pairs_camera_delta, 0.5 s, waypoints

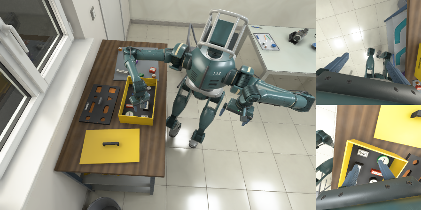R -114 18 1147, -5 57 82, -88 36 -30, 57. L 390 71 928, -4 57 82, -88 -41 24, 110. Base. Camera 1107, 4 -57 -82

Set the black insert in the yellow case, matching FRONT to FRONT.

R: position x=-48 y=-13 z=+16 rotation rx=-1.4 ry=+18.6 rz=+26.4 | L: position x=+0 y=+0 z=+0 rotation rx=+0.0 ry=+0.1 rz=+0.0 | base forward=+0 left=+0 turn_left=+0.1
